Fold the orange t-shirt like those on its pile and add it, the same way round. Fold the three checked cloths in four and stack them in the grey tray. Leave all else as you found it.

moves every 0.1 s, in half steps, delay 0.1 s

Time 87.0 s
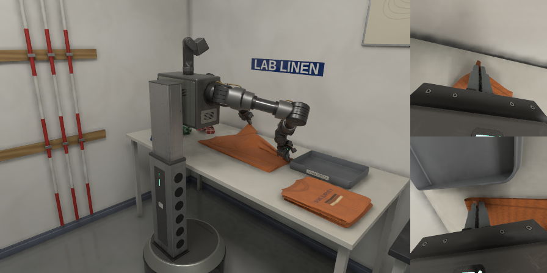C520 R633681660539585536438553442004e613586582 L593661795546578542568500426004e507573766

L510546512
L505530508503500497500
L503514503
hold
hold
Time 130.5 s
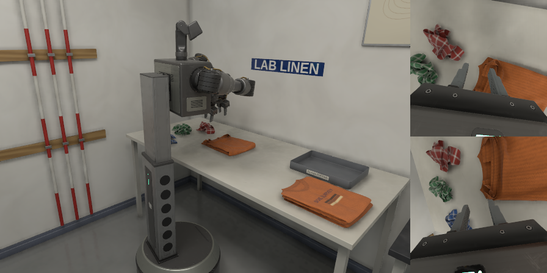C520 R506634733492588548569539439043e560567663 L534634776508591540570524432045e490538780

R500474500e501472498 L500474500
Re500486500
R501500498
hold
hold
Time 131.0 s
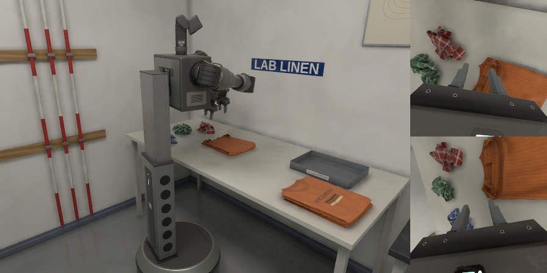C520 R506630733492588548569539439043e560561663 L534630776508591540570524432045e490533780

hold
R507498492
R516500480
R535500464497502497500 L499500497498500499500
R549502448495502496500 L499502497496500499500
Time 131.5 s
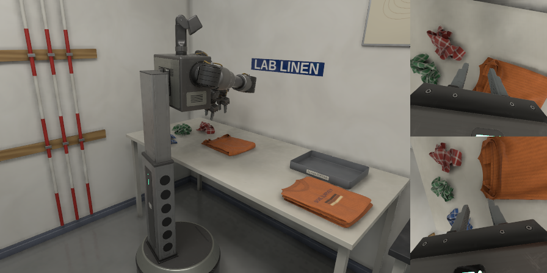C520 R508630731492588548569539439043e562561662 L534630776508591540570524432045e490533780

R565502434493502495500 L496502494492500497500
R575504423491500495500 L492504493492500497500
R576504419490500492500 L489504490492502497500
R576506419490502492500 L488506487492502499500
R574508421490502492500e553464449 L486506486492502499500
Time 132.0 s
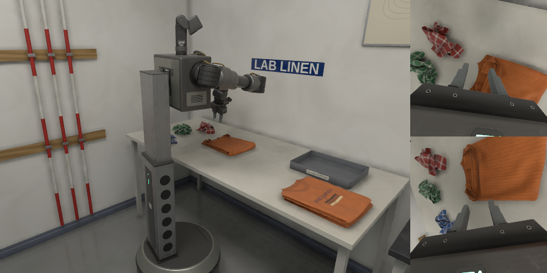C520 R524631714497591542570532436043e573560651 L533631775510593535570519431045e487534782

R572510426489502494500e548456451 L484508486492500497500
R569508429489502494500 L483510483492500497500
R563510433489502494500 L482510480491500497500
R560510435492502493500 L482510480491500497500
R558510440492502493500 L480510478492500497500
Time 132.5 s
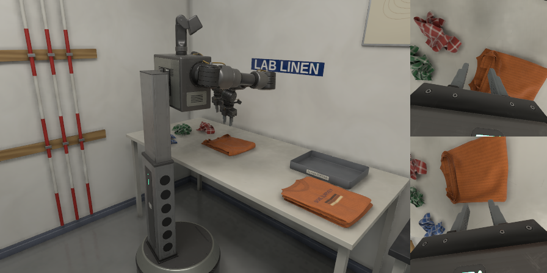C520 R541633696503594535570523432043e586553636 L528633771512595528570512429045e481536785

R555510443492502493500 L480512478492500497500
R556512450492502493500 L480512473492502499500
R565516462494500493500 L481514463492502499500
R578518478495502492500 L483518449494502500500
R596522495496502492500 L489522430494500498500
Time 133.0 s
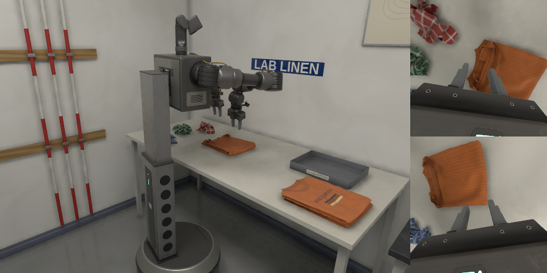C520 R555636685509595530570515431043e592553625 L523636763513597522569507428045e479538786

R610524508496502492500e518500457 L495524415494500498500
R618526520496502492500e514512462 L500528402494502500500
R619528529496502492500 L502528396494502500500
R609532534498502493500 L507530394494502500500e581528447
R597530538498502493503 L512530398494500498500e581528442
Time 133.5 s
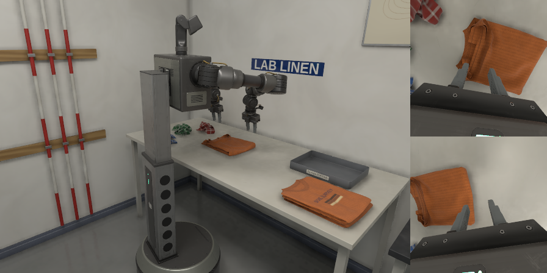C520 R582643689515595526570509429043e594556618 L523643741514597518569503427045e494545777

R576528536499502491500 L516532404494502498500
R555528535498502493504 L522530410496502499503
R534530534500502494500 L526528418
R520530537499502496500 L531530422501500498504
R511530540499502496500 L533530421
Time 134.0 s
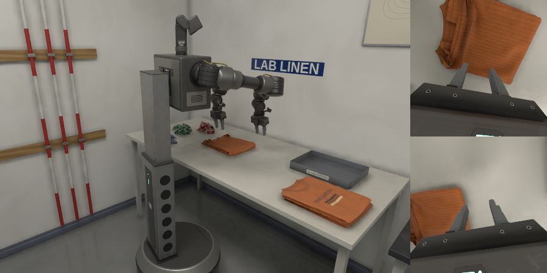C520 R595650697520595525569505428047e591560624 L528650720515598515568501427049e510553762

R502530548499502496504 L538530420501500496500e561522416
R493532553 L542530421e558514412
R485532558499500496500 L544532420501500496504
R475532561499500496500 L549534418
R466532564500500494503 L550534420503500497500
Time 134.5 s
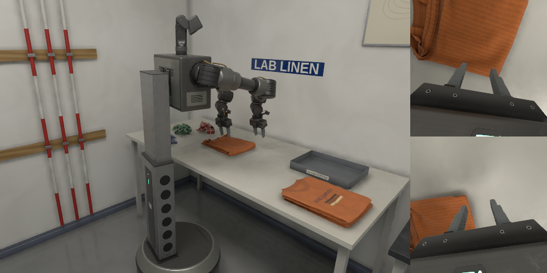C520 R594658710522595524569502427051e582565638 L538658701517597516568500427053e523559741

R461530560 L551530429
R460526551499502496500 L545526440
R467518537 L533518457501500498500
R476512525 L521510472
R489506513 L511504487
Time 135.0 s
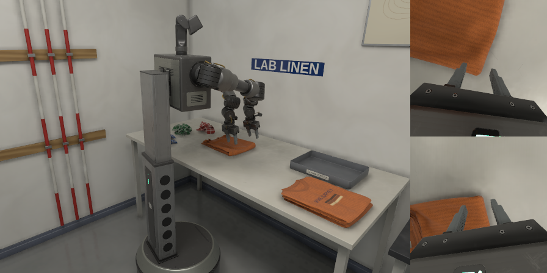C520 R586663721525594523568500427054e571570650 L547663688518597518568501427053e527564726

hold
hold
hold
R501504496502500501500 L500504500502500501500
R503510492503500503496 L501510496503500503497
R507520486508500507500 L506520489506500507500
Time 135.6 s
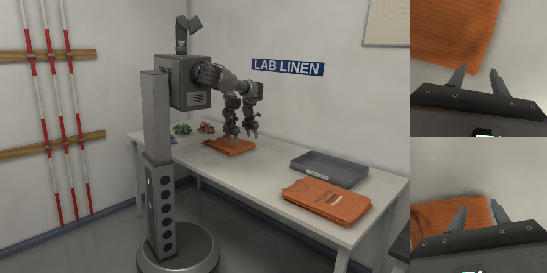C520 R586664721525594524568501427054e571571649 L548664687518597518568501427053e527565725

R509528480511498510490 L510530484509502510500
R512538474514498514500 L512538485514502514494
R509542476515498516500 L510542484516502514492
R506540483512498513500 L506540489512500513500
R503538492509500510500 L500536494510500508500
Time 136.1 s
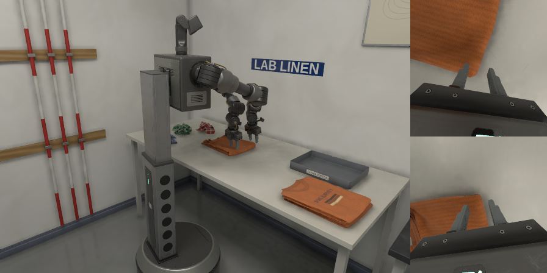C520 R588672716515593533568514428044e577577639 L550672684510596527567514427042e528571711

R500534500505500504500 L497534501505500504500
R497534501502500501497 L497532501
R499530502 L499530502e489530496
R497528501 L500528500e488530498
R500522500 L500522500e489524500
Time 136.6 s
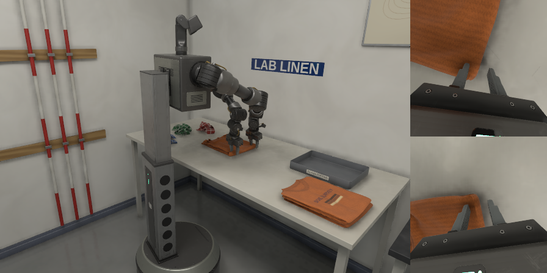C520 R588680716513593536568518429041e574582639 L550680684507595530566518428042e526578707

R500516500 L500518500
R500510500 L500512500
R498506499
hold
R500502500
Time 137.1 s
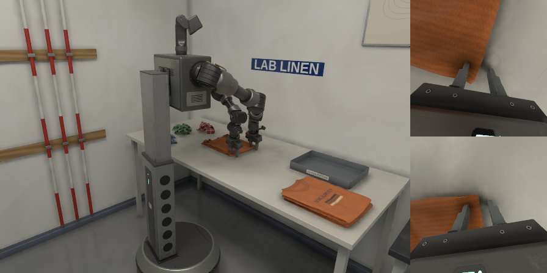C520 R588683716513592536568518429041e573584640 L550683684507595530566518428042e525580706

hold
R500502500 L500502500
hold
R499502502500500500496 L500502500500500500495
R497500503 L499500502
R496500505500500500493 L497500503500500500490
R497500503 L496500505
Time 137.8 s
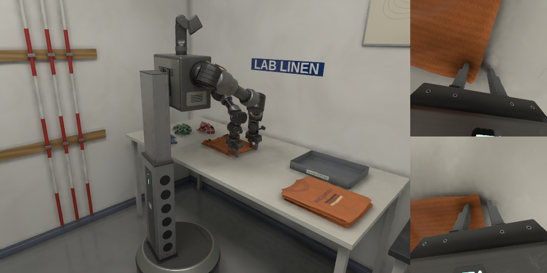C520 R588683716513592536568518429037e572584640 L550683684507595531566519428042e525580706

R497500503500500500494 L496500505498500499495
R496500505 L496500505
R496502505500500500495 L496500505500500500495
R495502507 L496502505
R496502505500500500495 L496502505500500500494
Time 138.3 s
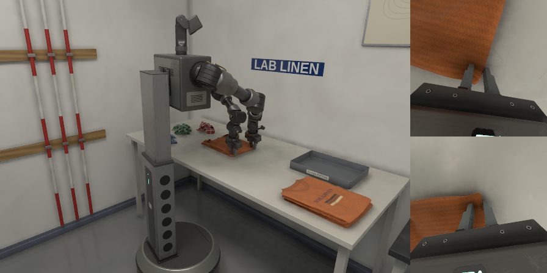C520 R587683717513592536568518429022e572584641 L549683685507595530566518428023e525580708

R496502505 L495502507
R496502505500500500491 L495502507500500500491
R495502509500500500491 L492502510500500500492
R495504509498500499495 L492502510500500500495
R496504505498500499495
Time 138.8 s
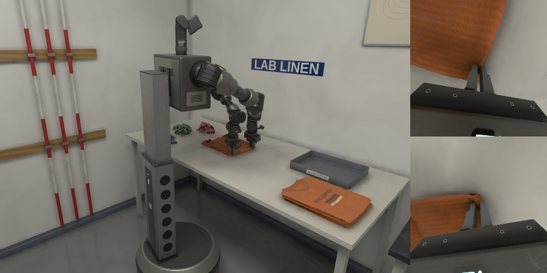C520 R586682719513592537568519429010e571584641 L548683686507595531566518428007e525580709

hold
hold
hold
hold
hold
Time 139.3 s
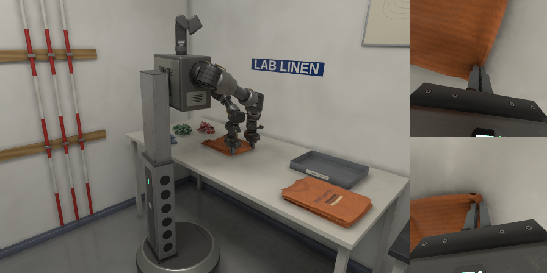C520 R585682719513592536568518429007e570584642 L547683687507595531566518428003e525580711

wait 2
R499502502 L499498502
R499496504 L499492502498500499500
R498484506498502499500 L499480504
R498472506 L498470506496500499500
R495462507496502499500 L496460505497500497500
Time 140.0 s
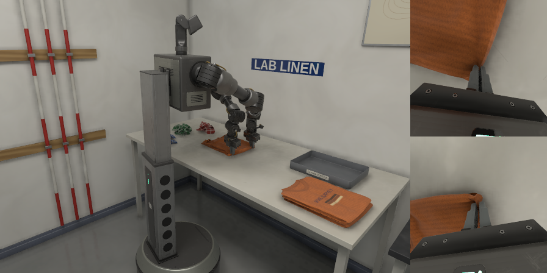C520 R585681719513593535568518429006e571583642 L547681687507595530567518427003e525579712

R496454505496502499500 L494454504497502497500
R493450506494502498500 L492452504497502497500
R494450504495502496500 L493450506497502497500
R493450506495502496500 L494450504495500496500e511454523
R494452504 L496452505e514444514
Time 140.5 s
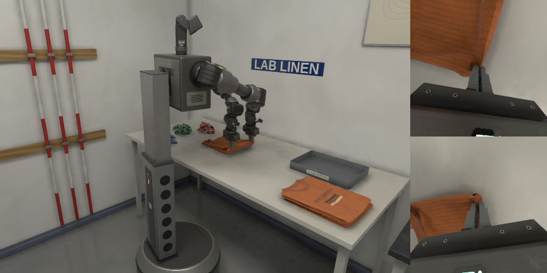C520 R584670721516593532567514427006e574575644 L546669689511596527566513426003e527570720

R496454505496502499500 L496456505496502499500e512446513
R497462503496502499500 L495462502496502499500
R497472503 L495472502
R497482503496500499500 L497482501e504476506
L499492502e505480498
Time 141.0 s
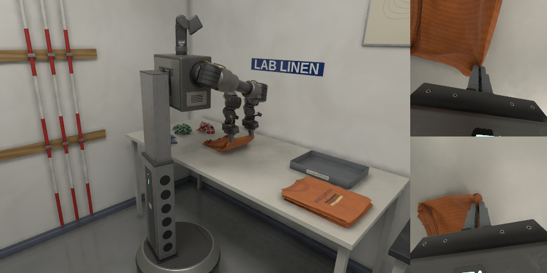C520 R583661722517594529566511426006e575570645 L544660690512596524566510425003e529561723

Le503490497
hold
hold
hold
hold
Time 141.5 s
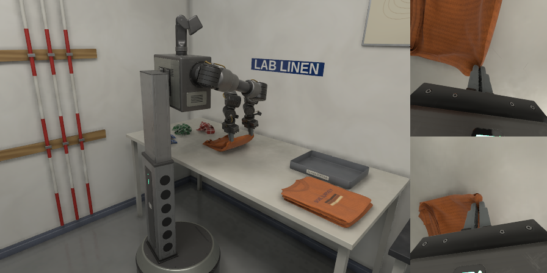C520 R583660722518594528566510426006e575569646 L545660690512596524566510425003e529560722

hold
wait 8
R500494500e502490501 L500494500e500494500
R500482500e502476501 L500482500e500482500
R500462500e503462499 L500464500e500466500
R498450499e503452497 L499450497e500454500
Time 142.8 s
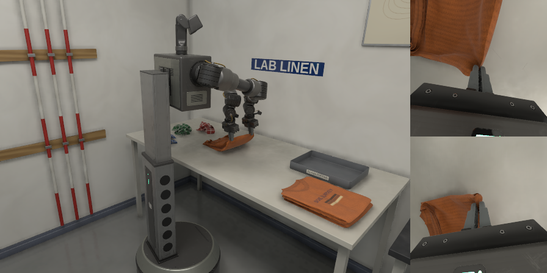C520 R583657722517594528566510426006e575566646 L545657690512596524566510425003e530557722

R498448499e503452497 L499448497e500450500
R498454499e501454498 L498454499e500454500
R500466500e497462501 L500466500e498464499
Re496476501 Le498480499
hold
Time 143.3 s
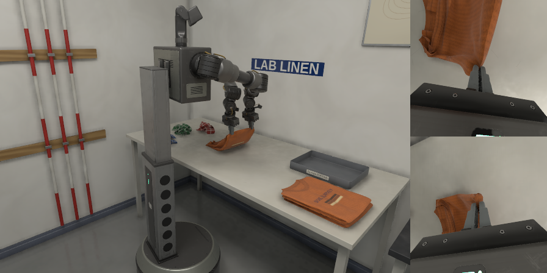C520 R582647722518594528566510426006e575556646 L545647690512596524566510425003e529547722

hold
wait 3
R500498500
hold
R499494502 L497496501
R497488503 L496488505
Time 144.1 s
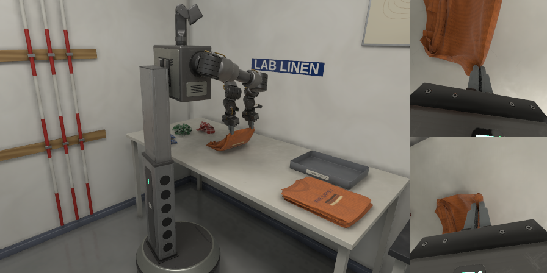C520 R583647722518594528566510426006e575556646 L545647690512596524566510425003e529547722

R492476510 L492476510e503470510
R486462514 L486462514498500499500e505450510
R482446519 L480448518e503436520
R479438522498500499500 L477438521498500499500e500432523
R476432525497500501500 L476432525e499418519
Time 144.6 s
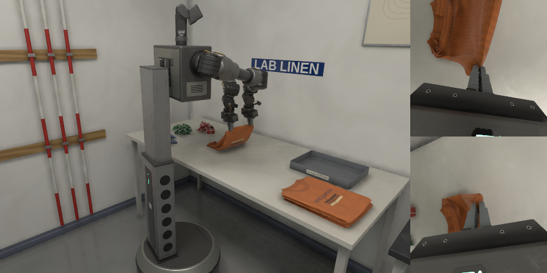C520 R581641724518594528566510426006e575552648 L542641692513596524566509425003e530539725

R473432526e489472517 L476432525e497418520
R477430523497502501500e486456527 L475432527e490426526
R477432523 L477432523497500501500e485434535
R478430526497500501500 L477430523e484422522
R475430527497500503500 L473430526499500502500e482412515
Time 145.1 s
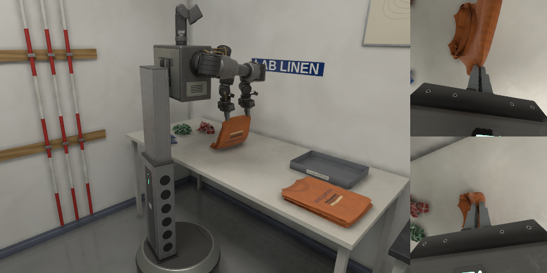C520 R575625730517595527566509425006e572542654 L537625698513596523566509425003e529522731

R473432528499500504500 L471432526501500504500e479416511
R470428529501500504500 L473430526
R470430529501498504500 L475430527501498504500
R469428531500498506500 L475430527502498505500
R478430526500498506500 L476430525502498507500
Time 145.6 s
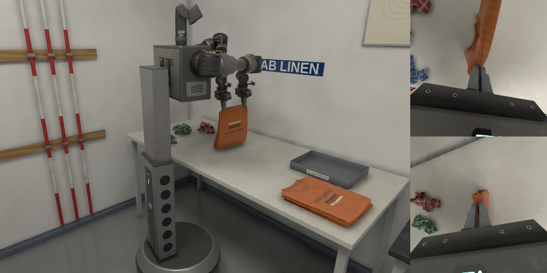C520 R568607738514596526566511426006e566530661 L531607705511597523566510426003e522500737

R480432518500500506500 L477432521502500507500
R492430505498506506500e485442507 L480428518499508504500
R501424492494516504500e481426506 L484426513497516503500
R513424477490524503500e480418503 L486426510493524502500
R517428466488530504500e485424494 L486430508493528502500
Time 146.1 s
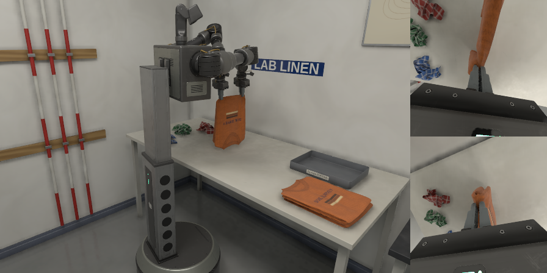C520 R566592740510596525563513423006e562519664 L526592710509597522562512423003e514488743

R520444463492532505500e498438487 L491444507494530500500
R521464461496532505500e515454476 L499464504497532501500
R524482458501532504500e531470467 L504482501501532503500
R529490455504530506500e540474461 L508490501505532504500
R530490453507532505500e545476453 L511492504507530505500
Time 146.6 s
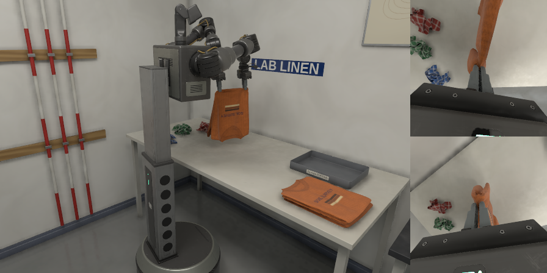C520 R570580731512598517539511409006e565505658 L525580711513598516539510409003e503480750

R527492450507532505500e546478449 L511492506509530505500
R525492449507532505500e543474447 L510492508509532505500
R525492449507530505500e538472450 L512494509507532505500
R523494449506530507500e533472450 L516494510507532505500
R525496449506532507500e536484447 L517496511507530505500
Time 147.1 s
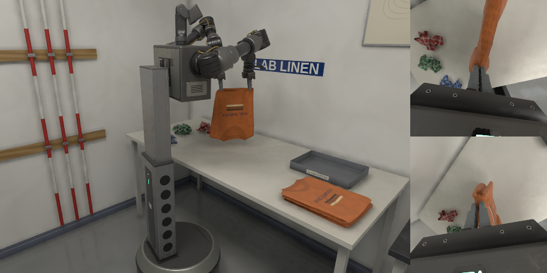C520 R576579721513597520517517403006e573500648 L527579713513597519517517403003e503479749

R523496449506532507500e536492449 L519496511507532505500
R521496448507532505500 L519496511507532505500
R518496451507532505500 L519496511507532505500
R515496454507532505500e527496456 L517496511508530503500
R511496459505532504500e516484463 L517496511508530503500
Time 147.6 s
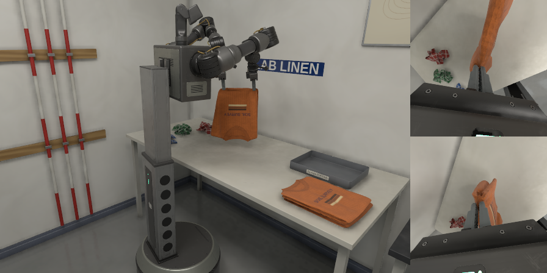C520 R581578708515596522488524404006e583498633 L532578716514597521488522403003e503479750

R507496462505532504500e510480467 L517496511507532505500
R502496465503532503500 L519496511505532504500
R500496464503532503500 L522496510503532503500
R498496465503532503500e506488479 L524498511504532501500
R499498463503532503500e501478479 L526498510503532503500
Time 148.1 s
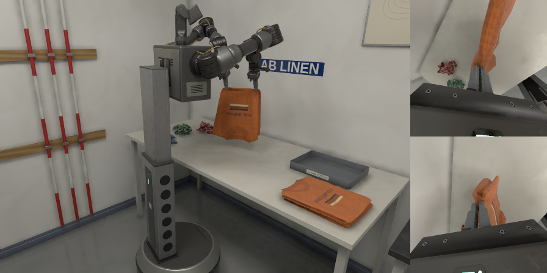C520 R582577700518596521465526410006e584495628 L536577718517596521466526410003e503480751

R497498463501532503500e498476482 L528498510503532503500
R495496462501532503500e502484484 L531496509501532503500
R492498463501532503500e504492482 L531496509502532501500
R492496465503532503500e502486484 L531496509502532501500
R490498464502532505500e494476487 L529498508503532503500
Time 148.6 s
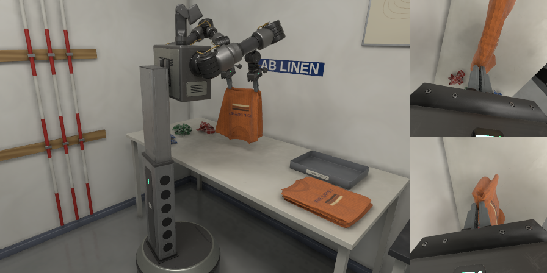C520 R581576691521596518443527423006e585491623 L543577720520596518443526422003e502482754

R488498464502532505500e491474488 L528498510503532503500
R485498465501532503500 L524498509503532503500
R483498466501532503500 L521498508501532503500
R481496470501532503500e493484495 L518498504501532503500
R479498471502532505500e486474497 L513498505501532503500
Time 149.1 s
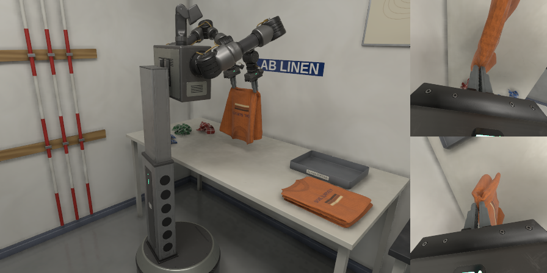C520 R578576682523596514422527443006e584486620 L550576722522597514422526443003e501484756

R475498474500532506500e485474501 L508498503501532504500
R471500474498532510500e491484501 L501498503499532508500
R465500479498530512500 L499500502498530510500
R459500483497530514500 L499500504498530512500
R454500487497528514500 L497500503497530514500
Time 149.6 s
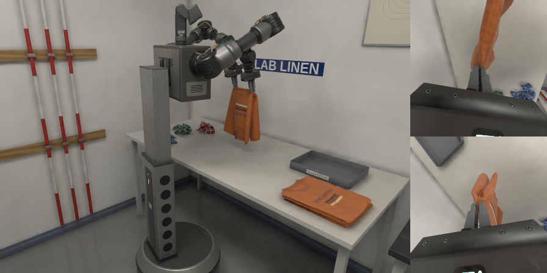C520 R571576676520598509409521465006e582483621 L552576723519598508409521464003e500484758

R448500490497530514500 L494498504497528514500
R443500494497528514500 L492498505497528514500
R439498497495530513500 L492498505497528514500
R436498500497530514500 L491498507497530514500
R433498503497530514500 L490500509497530514500
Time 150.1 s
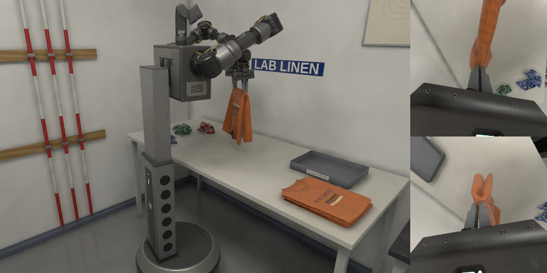C520 R560576675511599503402511485006e580483624 L550576724510599503402511484003e499485759

R435500504497526514500 L490500509498528512500
R441500504498524512500 L489500507498524510500
R454500504498518510500 L492498505499518508500
R467500503500514506500 L492498504500512506500
R482500502 L497500501501508504500
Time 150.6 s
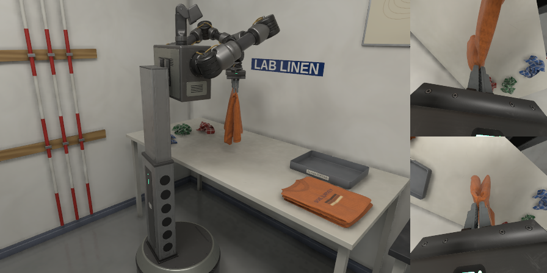C520 R546576676502600500400502506006e578485629 L548576726501600500400501505003e499485759

L498500499
L500500500
hold
hold
hold
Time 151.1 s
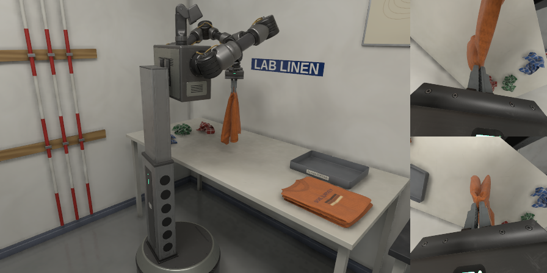C520 R544576676500600500400500509006e578485630 L548576726499600500400499509003e500484758

hold
hold
hold
hold
hold
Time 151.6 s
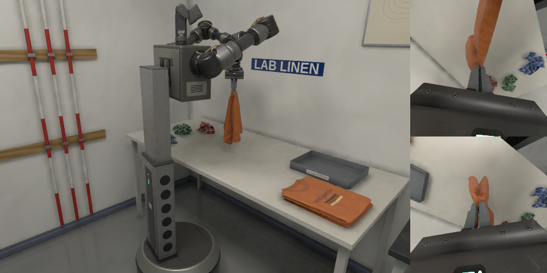C520 R544576677500600500400500509006e578485630 L548576726499600500400499509003e500484758

hold
hold
hold
hold
hold
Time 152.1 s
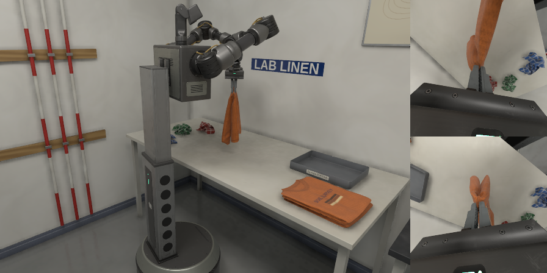C520 R544576677500600500400500509006e578485630 L548576726499600500400499509003e500484758

B500500499
B496500493
B489500481
B480501466
R495496492500502500500 L497496490 B472501452
